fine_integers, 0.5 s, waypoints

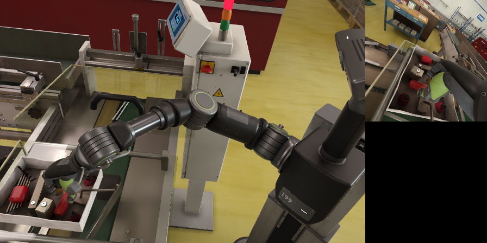R 623 -389 54, 14 11 -98, 46 -89 -3, 23, tips 16 24 113, 18 76 113, 6 50 71, -12 46 64, -25 44 58. Camera 701 83 692, -53 -52 -67, -75 66 8
62260,-38877,5425,-29730,-7241,-2472,2256,1635,2430,11291,1773,7597,11320,637,5017,7104,-1208,4608,6414,-2543,4380,5785

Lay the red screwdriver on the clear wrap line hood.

62206,-38928,2213,-29719,-7263,-2461,2297,1647,2437,11293,1732,7599,11306,636,5013,7119,-1228,4607,6361,-2536,4381,5742
